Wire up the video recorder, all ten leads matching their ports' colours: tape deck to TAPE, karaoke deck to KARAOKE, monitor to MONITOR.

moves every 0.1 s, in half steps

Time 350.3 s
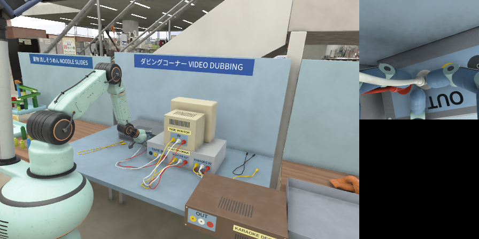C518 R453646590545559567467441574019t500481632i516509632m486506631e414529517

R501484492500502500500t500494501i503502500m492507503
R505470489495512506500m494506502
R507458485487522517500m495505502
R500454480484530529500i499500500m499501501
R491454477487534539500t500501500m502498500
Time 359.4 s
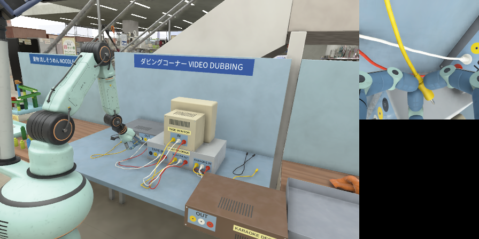C518 R439639552539578549535439571006t500491631i512507632m490501630e408506501

R564500421468492474500
R565502420467492475500
R569506418466494478500
R567514422465496483500
R559530442470496490500
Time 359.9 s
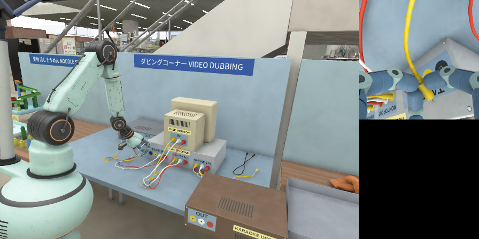C518 R456640532551580530519455587006t500491631i512507632m490501630e415505497

R550544466475496493500
R536546496482496496500
R522542516489496495500
R513530521
R506520515499498498500
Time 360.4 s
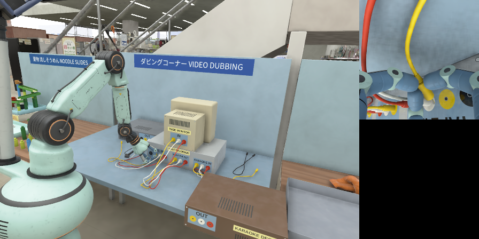C518 R465651531554581520514468594006t500491631i512508632m490501630e421515503

R503510508
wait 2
R498500501
hold
R499502508503500500500
R499502518507498500500
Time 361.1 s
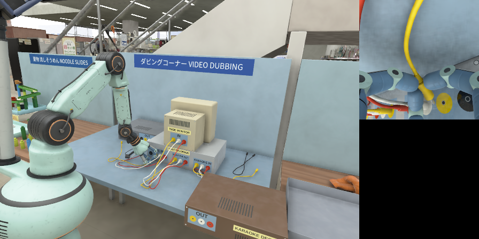C518 R465652532554581521513467593006t500491631i512508632m490501630e422517504

R503504525506496498500
R512502523
R515500514
R508500504
hold
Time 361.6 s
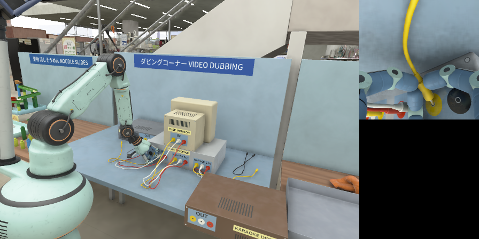C518 R467653536554580524511464593006t500490631i512507632m491500630e423518505

hold
hold
R504498502509496499500
R504494502517488493500
R503490500519478489500
